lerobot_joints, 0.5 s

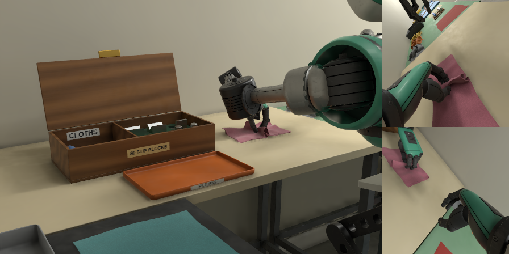R joints 76 75 -55 114 78 -67 18, 524 -279 128, 0 0 -100, 94 34 0, 30, tips 15 25 124, 24 70 126, 6 69 125, -10 40 66, -21 39 59. L joints 84 16 -73 55 103 -70 -61, 602 -10 14, 1 -3 -100, 4 100 -3, 6, tips 16 -37 122, 23 -58 123, 6 -60 124, -10 -40 61, -21 -40 55. Torso joints 203. Base. Camera -514 946 434, 82 -50 -27, -52 -85 -1
{"right_j1.pos": 75.7, "right_j2.pos": 74.9, "right_j3.pos": -55.2, "right_j4.pos": 113.5, "right_j5.pos": 78.3, "right_j6.pos": -67.2, "right_j7.pos": 17.6, "right_grip.pos": 31, "right_thumb_x.pos": 14.6, "right_thumb_y.pos": 24.5, "right_thumb_z.pos": 124.3, "right_index_x.pos": 23.6, "right_index_y.pos": 69.5, "right_index_z.pos": 125.5, "right_middle_x.pos": 6.2, "right_middle_y.pos": 69.4, "right_middle_z.pos": 125.3, "right_ring_x.pos": -9.8, "right_ring_y.pos": 40.1, "right_ring_z.pos": 65.8, "right_little_x.pos": -21.5, "right_little_y.pos": 39.5, "right_little_z.pos": 59.3, "left_j1.pos": 84.2, "left_j2.pos": 15.8, "left_j3.pos": -72.6, "left_j4.pos": 55.1, "left_j5.pos": 103.0, "left_j6.pos": -70.2, "left_j7.pos": -61.1, "left_grip.pos": 7, "left_thumb_x.pos": 16.1, "left_thumb_y.pos": -37.1, "left_thumb_z.pos": 121.9, "left_index_x.pos": 22.8, "left_index_y.pos": -57.5, "left_index_z.pos": 123.4, "left_middle_x.pos": 5.7, "left_middle_y.pos": -59.5, "left_middle_z.pos": 123.6, "left_ring_x.pos": -9.9, "left_ring_y.pos": -39.9, "left_ring_z.pos": 60.7, "left_little_x.pos": -21.2, "left_little_y.pos": -39.6, "left_little_z.pos": 54.8, "t1.pos": 202.7, "forward.pos": 0.0, "left.pos": 0.0, "turn_left.pos": 0.0}

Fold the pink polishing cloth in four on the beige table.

{"right_j1.pos": 75.7, "right_j2.pos": 74.8, "right_j3.pos": -55.2, "right_j4.pos": 113.4, "right_j5.pos": 78.3, "right_j6.pos": -67.3, "right_j7.pos": 17.5, "right_grip.pos": 31, "right_thumb_x.pos": 14.6, "right_thumb_y.pos": 24.6, "right_thumb_z.pos": 124.3, "right_index_x.pos": 23.2, "right_index_y.pos": 70.1, "right_index_z.pos": 124.9, "right_middle_x.pos": 6.2, "right_middle_y.pos": 69.8, "right_middle_z.pos": 125.5, "right_ring_x.pos": -9.9, "right_ring_y.pos": 40.3, "right_ring_z.pos": 65.0, "right_little_x.pos": -21.3, "right_little_y.pos": 39.7, "right_little_z.pos": 58.8, "left_j1.pos": 84.1, "left_j2.pos": 15.7, "left_j3.pos": -72.7, "left_j4.pos": 54.7, "left_j5.pos": 103.0, "left_j6.pos": -70.2, "left_j7.pos": -61.3, "left_grip.pos": 0, "left_thumb_x.pos": 16.4, "left_thumb_y.pos": -45.4, "left_thumb_z.pos": 119.2, "left_index_x.pos": 22.4, "left_index_y.pos": -53.0, "left_index_z.pos": 122.5, "left_middle_x.pos": 5.9, "left_middle_y.pos": -53.2, "left_middle_z.pos": 121.9, "left_ring_x.pos": -9.8, "left_ring_y.pos": -41.3, "left_ring_z.pos": 61.3, "left_little_x.pos": -20.6, "left_little_y.pos": -39.6, "left_little_z.pos": 55.3, "t1.pos": 202.5, "forward.pos": 0.0, "left.pos": 0.0, "turn_left.pos": 0.0}
